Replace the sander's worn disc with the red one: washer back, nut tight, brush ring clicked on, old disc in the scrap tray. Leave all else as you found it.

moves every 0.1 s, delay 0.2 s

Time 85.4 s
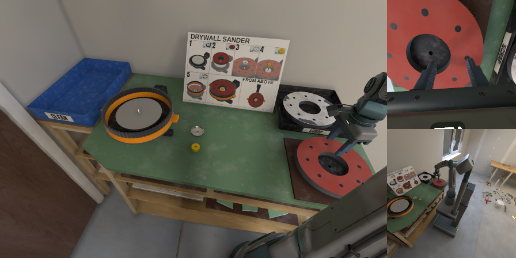C549 R618623336500600501507499600054e576523273 E508548

R498500488
hold
hold
hold
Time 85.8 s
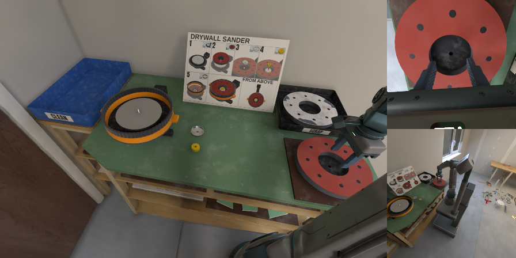C549 R616623327500600500507500600054e569520268 E508548

R500509500
R500518500
R501525500
R501525500
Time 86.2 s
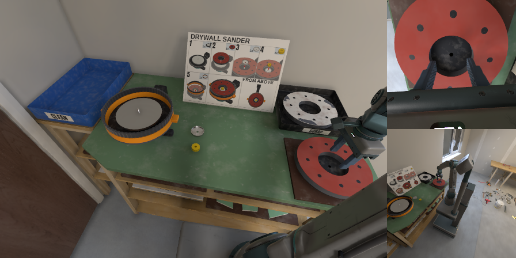C549 R616625327500600500507500600054e569520268 E508548

R500520500
R499514500
hold
R500502500500500500519
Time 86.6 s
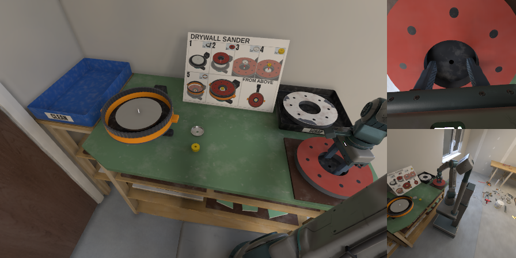C549 R617634327500600500507500600054e575522270 E508548

hold
hold
hold
hold
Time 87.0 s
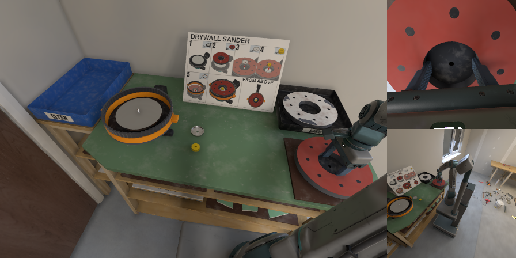C549 R617635327500600500507500600071e576523271 E508548

hold
R500493500500500500507
R499486500500500500517
R495475501
R488469503500500500517
R474471507
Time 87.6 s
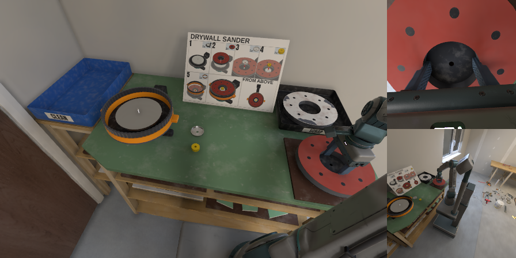C549 R616632327500600500507500600073e574522270 E508548

R460478511
R450484514
R446486515
R444488515
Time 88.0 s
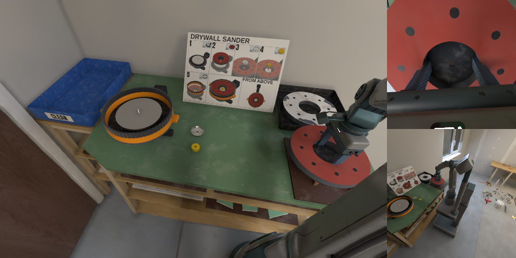C549 R604621330500600500507500600073e563518268 E508548

R443488516
R444488515
R444488515
R444488515
